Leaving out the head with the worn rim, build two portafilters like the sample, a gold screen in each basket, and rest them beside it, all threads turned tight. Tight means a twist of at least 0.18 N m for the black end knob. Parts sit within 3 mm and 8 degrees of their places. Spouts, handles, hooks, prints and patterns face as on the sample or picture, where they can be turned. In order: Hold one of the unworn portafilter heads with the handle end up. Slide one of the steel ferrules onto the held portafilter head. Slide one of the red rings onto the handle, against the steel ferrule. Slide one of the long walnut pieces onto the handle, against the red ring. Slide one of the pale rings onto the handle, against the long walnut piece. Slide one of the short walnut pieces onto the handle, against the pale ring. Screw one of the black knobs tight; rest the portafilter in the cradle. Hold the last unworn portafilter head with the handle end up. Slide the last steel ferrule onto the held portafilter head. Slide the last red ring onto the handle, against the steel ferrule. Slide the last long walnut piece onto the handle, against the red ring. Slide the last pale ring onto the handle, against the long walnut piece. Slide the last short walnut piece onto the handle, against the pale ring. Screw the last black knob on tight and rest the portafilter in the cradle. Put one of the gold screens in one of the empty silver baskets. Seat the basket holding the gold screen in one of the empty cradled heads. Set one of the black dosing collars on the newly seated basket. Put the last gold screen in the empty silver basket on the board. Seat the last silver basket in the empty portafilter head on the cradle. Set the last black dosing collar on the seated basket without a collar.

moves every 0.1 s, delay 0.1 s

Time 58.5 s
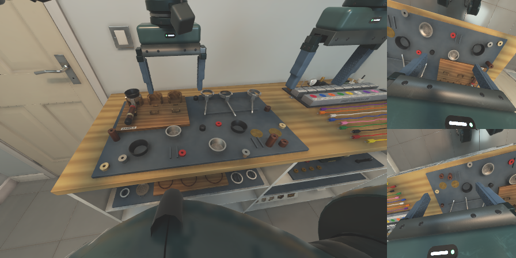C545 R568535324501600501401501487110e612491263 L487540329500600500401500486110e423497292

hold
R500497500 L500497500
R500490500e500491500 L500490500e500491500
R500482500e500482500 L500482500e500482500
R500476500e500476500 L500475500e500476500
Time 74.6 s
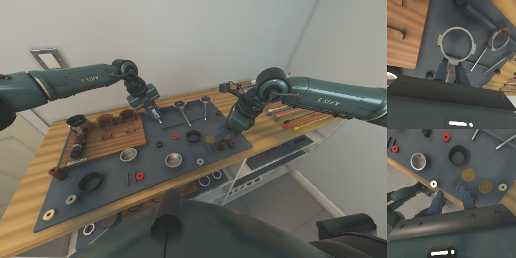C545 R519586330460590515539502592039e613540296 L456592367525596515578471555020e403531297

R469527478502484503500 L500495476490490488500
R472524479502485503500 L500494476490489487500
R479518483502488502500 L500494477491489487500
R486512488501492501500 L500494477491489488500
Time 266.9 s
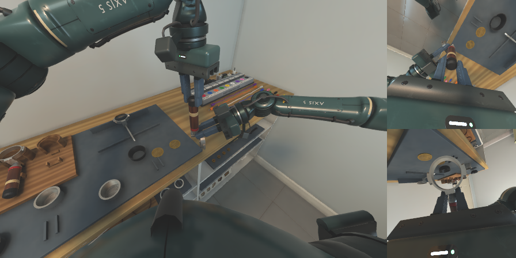C545 R500578327411544489512500401020e613539296 L498548326504600501419503559025e428515302

hold
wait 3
L500499499500501500514
hold
hold
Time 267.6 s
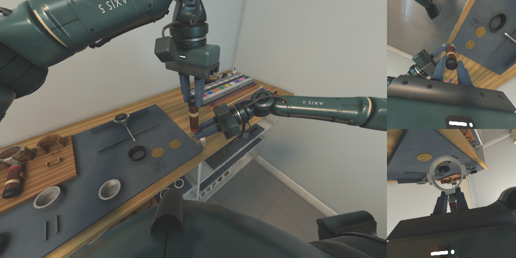C545 R500579327411544488513500401020e613539296 L498548326504600501420503559032e428515302

hold
L500493500e500488496
L500480500e502476491
L494475499501496499500e497478491
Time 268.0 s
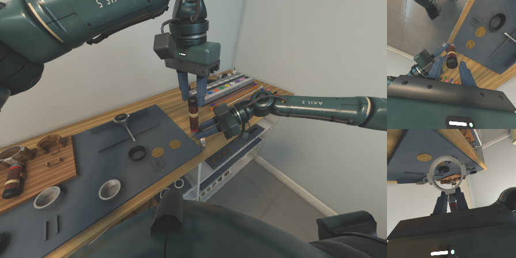C545 R500579327411544488514500401020e612539296 L498546326504600501420503560039e428513301

L484483498501489498500e484490492
L474494499500483497500e473498493
L471502499500480497500
L472506498500480497500
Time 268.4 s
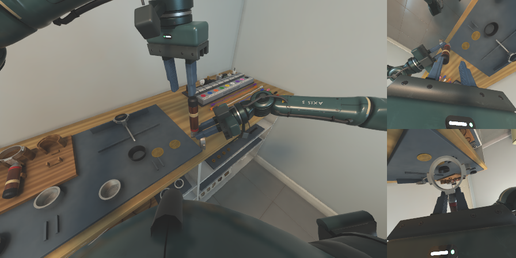C545 R500579327411544488514500401020e612539296 L490540325507600503411505545039e422508298

L472508498500481497500
L471507498500481497500
L471507498500480497500
R500499500 L471507498500480497500
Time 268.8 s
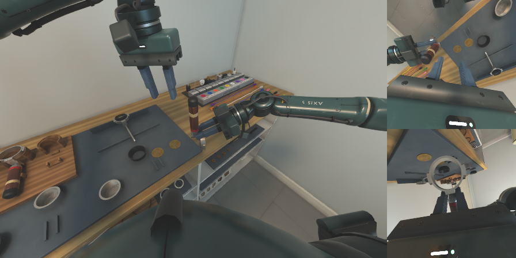C545 R500579327411544488514500401020e612539296 L479543325510599506402509518039e408510294

L471507499500481497500
L472506499501481497500
L472506498501480497500e475502481
L471507498500480497500
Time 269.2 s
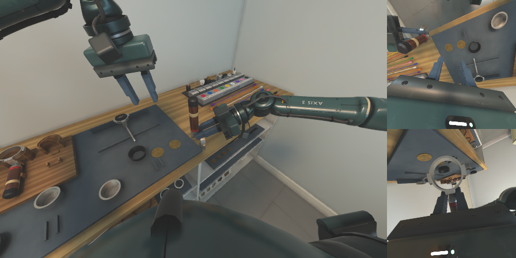C545 R500579327411544488514500401020e612539296 L467546324513599510401514490039e397513288

L471507498500481497500
L471507499500481497500
L471506499500481497500
L471506498500481498500
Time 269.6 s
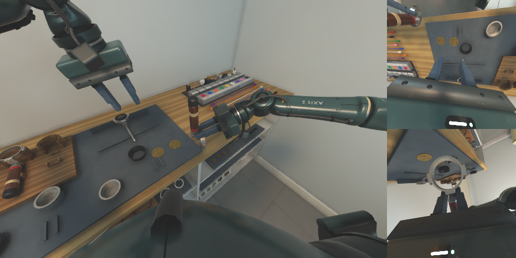C545 R500579327411544488514500401020e612539296 L454549324514598514409518463039e386515279

L471507498501481498500
L471507499501480497500
L471507499500480497500
L470507498500481497500
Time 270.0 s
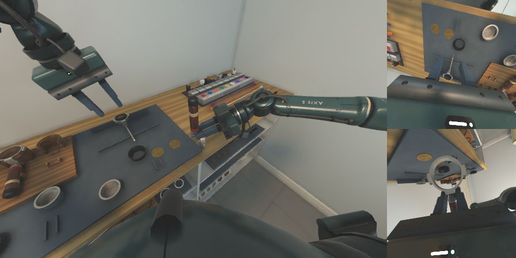C545 R500579327411544488514500401020e612539296 L442552323513597519424522439039e378519271

L470507498501481497500
L471506498501480497500
L471506498500480497500
L471507499500481497500
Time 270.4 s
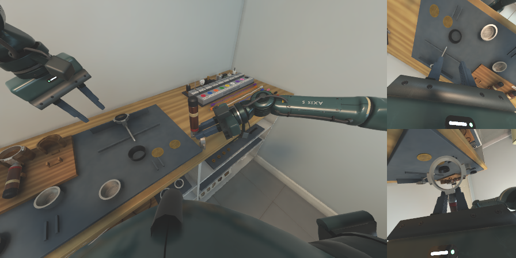C545 R500579327411544488514500401020e612539296 L430554322511597523446526420039e372523262

L470507499500481497500
L470507498501481497500
L470507498501480497500
L472506498500481497500
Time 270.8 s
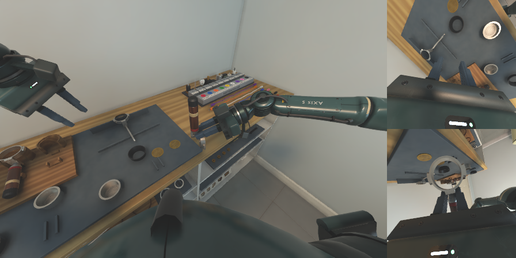C545 R500579327411544488514500401020e612539296 L417557322509596527471528409039e367527253

L473506498500482498500
L477505498500485498500
L483504499501489498500
L490502500500485497500
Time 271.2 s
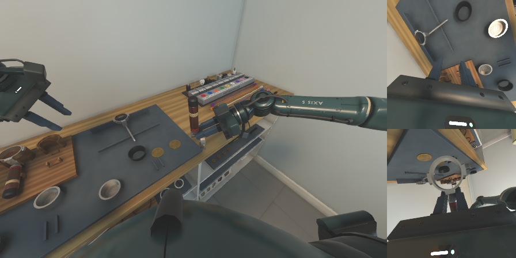C545 R500579327411544488514500401020e612539296 L408560321506596528493529405039e365530246

L496501500499475493500
L499500500498467490500
L500500500498463488500
L500499500498462488500e500497499
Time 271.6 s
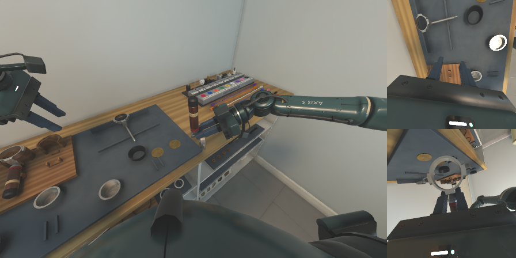C545 R500579327411544488514500401020e612539296 L405560321505596529534526409039e365531244

L500500500498463489500
L500499500498463489500
L500500500498463488500
L500500500498463488500
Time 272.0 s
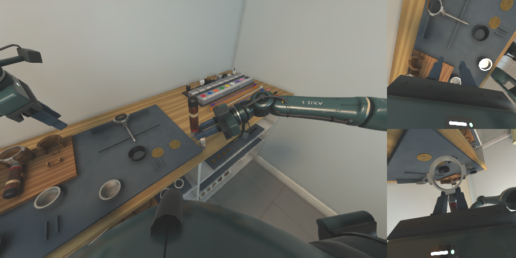C545 R500579327411544488514500401020e612539296 L405560321505596529579514440039e365530244

L500500500498463488500
L500500500498470491500
L500500500499485496500
L500500500500496499500
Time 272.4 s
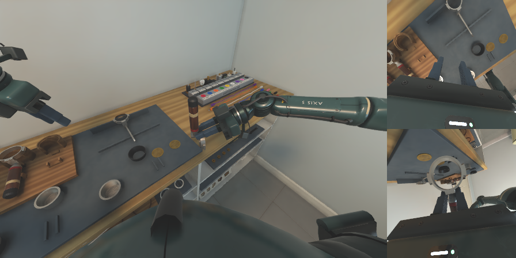C545 R500579327411544488514500401020e612539296 L405561321505596529598500482039e365531244

hold
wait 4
L500501500
hold
hold
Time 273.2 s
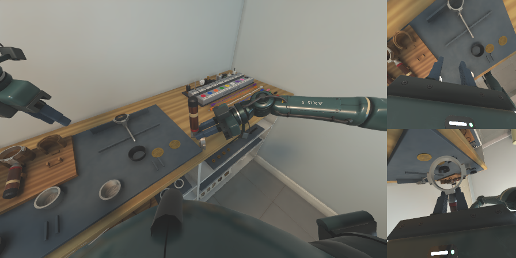C545 R500579327411544488514500401020e612539296 L405561321505596529598500483039e365531244

hold
B499502503
B497508512
B493516525
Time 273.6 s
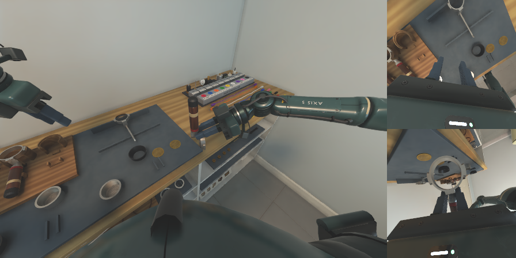C545 R500579327411544488514500401020e613539296 L405561321505596529598500483039e365531245

B490523538
B487528547
B486531551
B486531551
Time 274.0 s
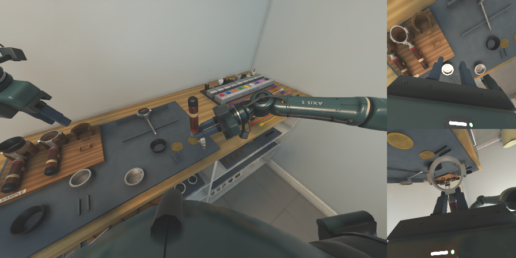C545 R500579327411544488514500401020e615539295 L405561321505596529598500483039e367531248

B487529547
B489524540
R501499500500501501500 B492517529
B496509516
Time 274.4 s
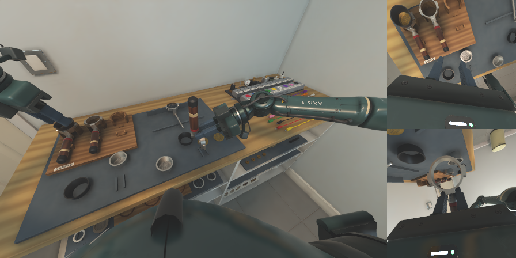C545 R500579327411544488514500401020e614539296 L405561321505595529598500483039e366531246

B499505508
R502500501 B500507511
L500500500 B498515523
B496524535
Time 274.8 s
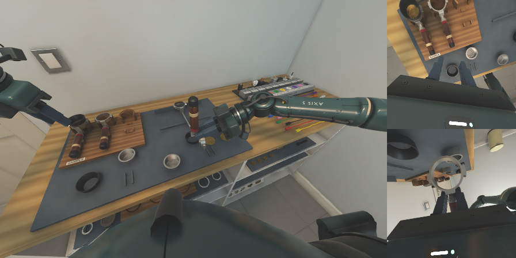C545 R500579327411543488513500401020e613539295 L405561321505596529598500483039e365531245

B495530543
B495533548
B494533549
B494530546
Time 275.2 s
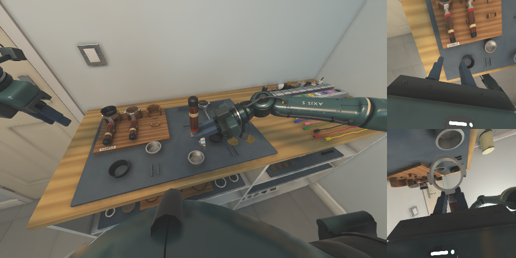C545 R500579327411544488513500401020e613539296 L405561321505596529598500483039e365531244

B495526540
B497520530
B499513519
hold
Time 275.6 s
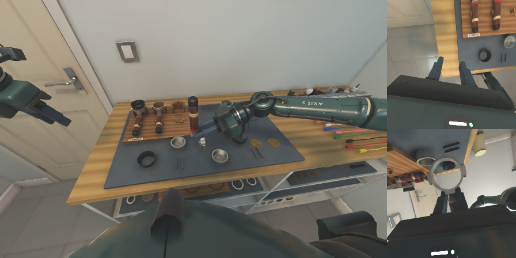C545 R500579327411544488513500401020e613539296 L405561321505595529598500483039e365531244

hold
hold
hold
hold
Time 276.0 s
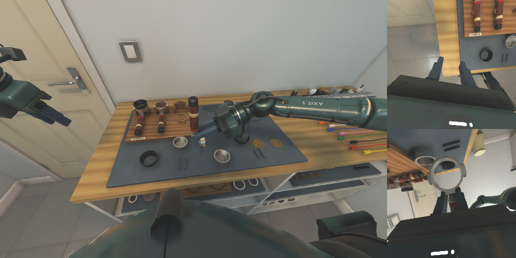C545 R500579327411544488513500401020e612539296 L405561321505596529598500483039e364531244

hold
hold
R499501504503497498500
R497502508506495496500
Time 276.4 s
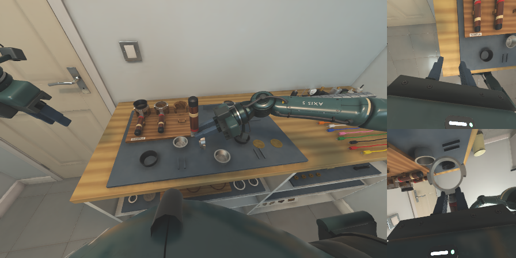C545 R500579327411544488513500401020e612539296 L405561321505596529598500483039e365531244

R496503513509492493500
R495504515511490491500
R495504517512489491500
R495505517512489491500
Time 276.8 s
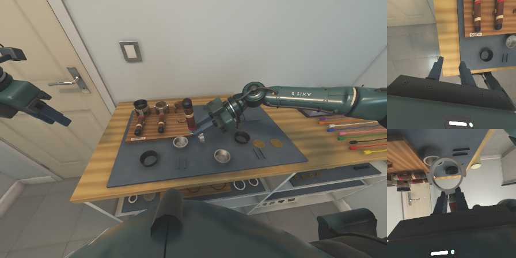C545 R499581333418555484526511404020e607537302 L405561321505596529598500483039e365531244

R495504517512489491500
R495504517513489491500
R495504518513489491500
R495504518512489491500
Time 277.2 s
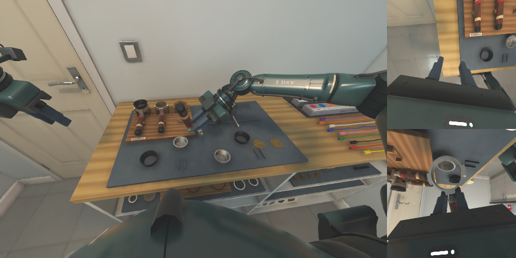C545 R497583340430569482544523413020e598533308 L405561321505596529598500483039e365531244

R495504518512489491500
R495504518512489491500
R495504518512489491500
R495504518513489491500
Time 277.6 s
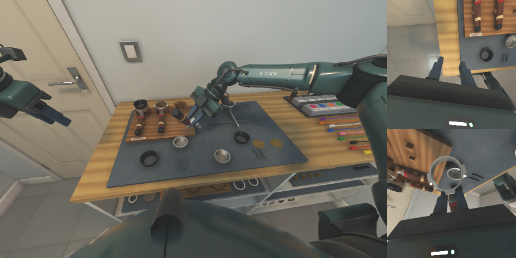C545 R495585348443580485561530427020e589529314 L405561321505596529598500483039e365531244

R496503519513489491500
R496503519512490491500
R495503519512490491500
R495504519512489491500
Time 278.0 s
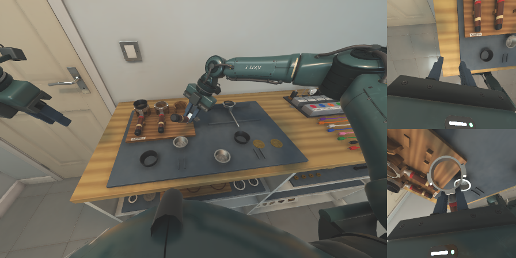C545 R493587356456590492576532443020e579526317 L405561321505596529598500483039e365531244

R495503519512489491500
R495503519513489491500
R495502519513489490500
R496502520512489490500
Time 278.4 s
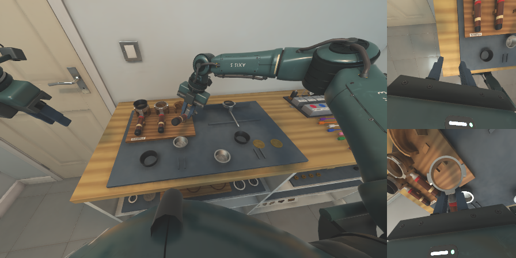C545 R491588364470595503588529462020e569524320 L405561321505596529598500483039e365531244

R495502520512489491500
R495502520513489491500
R495502520513489491500
R495501520512489491500
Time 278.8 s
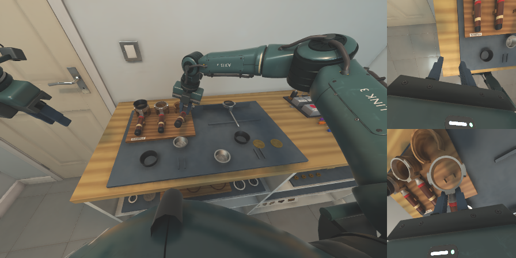C545 R489589371481597514595522479020e560522320 L405561321505596529598500483039e365531244

R495502520512489491500
R494502520512489491500
R494502519512489491500
R495501517511490492500
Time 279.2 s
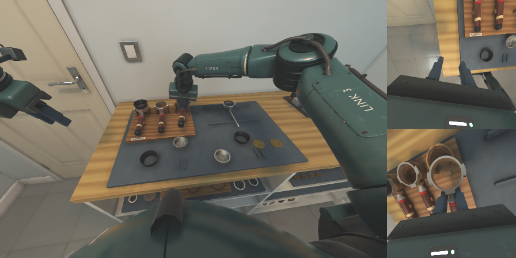C545 R487590381492595530600509501020e551522321 L405561321505596529598500483039e365531244

R497500513508493494500
R498500508505495496500
R499499505
R499499501
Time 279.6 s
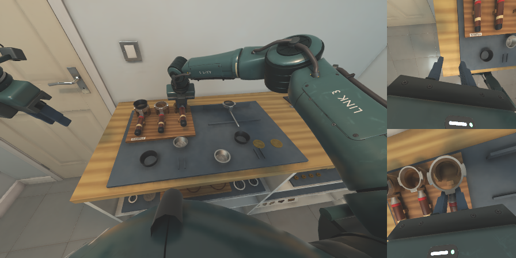C545 R485591386496592540599500511020e546523320 L405561321505596529598500483039e365531244

hold
R500499499501500500500
hold
hold
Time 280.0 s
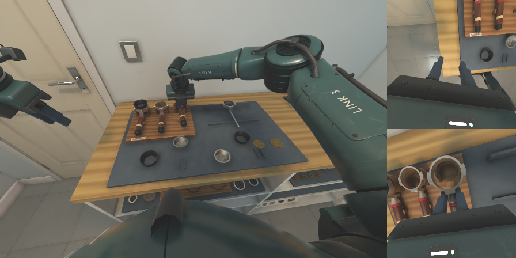C545 R485591386496591540599500511020e546523320 L405561321505596529598500483039e365531244

R500499500
hold
R499504500
R497512501499500499500
R496518501
R496519502499500499500
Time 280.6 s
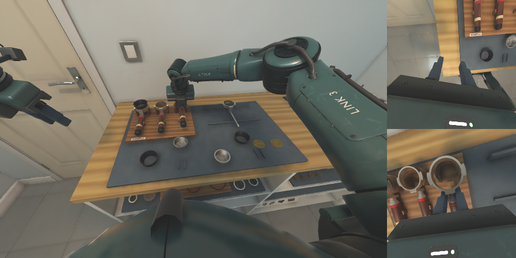C545 R485593386496592540599499511020e545524321 L405561321505596529598500483039e365531244

R497513501
R498506500
hold
hold
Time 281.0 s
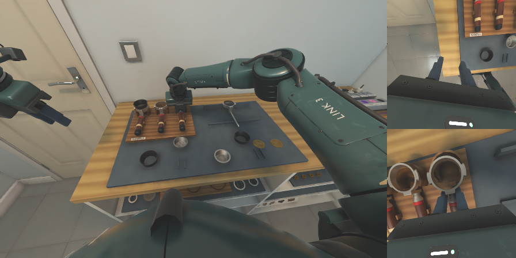C545 R484599387497592539599498511020e542528321 L405561321505596529598500483039e365531244

hold
hold
R501498500
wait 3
R500499501
R500500503
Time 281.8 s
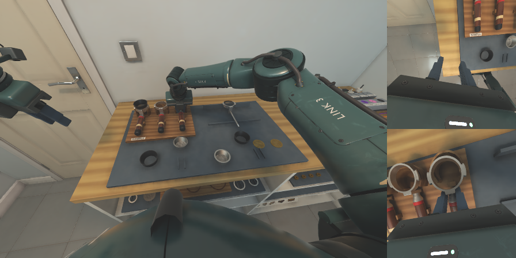C545 R484599387497592539599498511020e542528321 L405561321505596529598500483039e365531244

R500501505
R499501505
R499501505
R500501505
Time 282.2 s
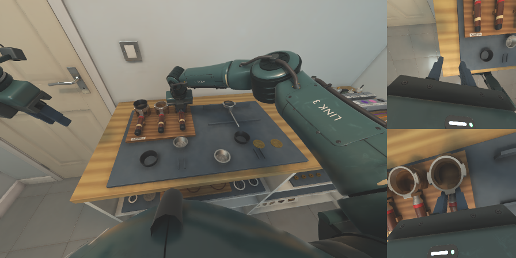C545 R484599389497592539599498511020e541529321 L405561321505596529598500483039e365531244

R500502505
R500503503
R500504501500501501500
R500505500
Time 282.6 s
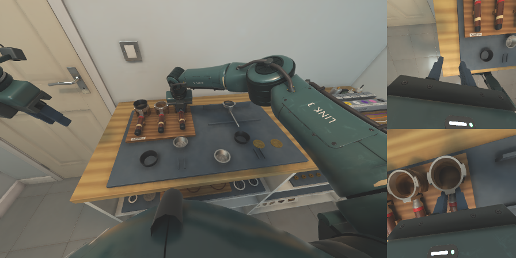C545 R484601391497592539599498511020e540531321 L405561321505596529598500483039e365531244

R500505500500500500500
R500505500
hold
R500502499
